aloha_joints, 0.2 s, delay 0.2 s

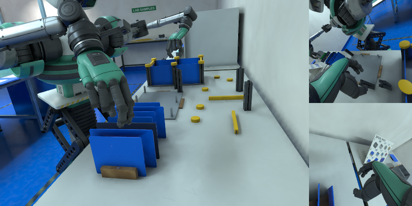R joints 105 52 -87 99 -117 80 -117, 604 -225 1009, 0 1 -100, 97 -26 0, 42, tips 15 18 125, 24 75 125, 6 76 126, -10 40 66, -21 39 60. L joints 95 114 -76 106 132 -110 -102, 238 472 1005, 0 -1 -100, 25 97 -1, 42, tips 15 -18 124, 24 -75 125, 7 -76 126, -10 -40 66, -21 -39 59. Torso joints 217. Base. Camera 947 -470 1184, -65 68 -35, 74 66 -10
[1.651, 1.996, -1.331, 1.852, 2.297, -1.922, -1.787, 0.44, 0.015, -0.018, 0.124, 0.024, -0.075, 0.125, 0.007, -0.076, 0.126, -0.010, -0.040, 0.066, -0.021, -0.039, 0.059, 1.841, 0.908, -1.512, 1.727, -2.050, 1.393, -2.038, 0.44, 0.015, 0.018, 0.125, 0.024, 0.075, 0.125, 0.006, 0.076, 0.126, -0.010, 0.040, 0.066, -0.021, 0.039, 0.060, 0.217, 0.000, 0.000, 0.000]

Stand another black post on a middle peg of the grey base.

[1.181, 2.012, -1.037, 1.840, 2.264, -2.020, -2.311, 0.43, 0.015, -0.019, 0.124, 0.024, -0.075, 0.125, 0.007, -0.076, 0.126, -0.010, -0.040, 0.066, -0.021, -0.039, 0.060, 1.840, 0.907, -1.513, 1.725, -2.050, 1.393, -2.039, 0.44, 0.015, 0.018, 0.125, 0.024, 0.075, 0.125, 0.006, 0.076, 0.126, -0.010, 0.040, 0.066, -0.021, 0.039, 0.060, 0.217, 0.000, 0.000, 0.000]
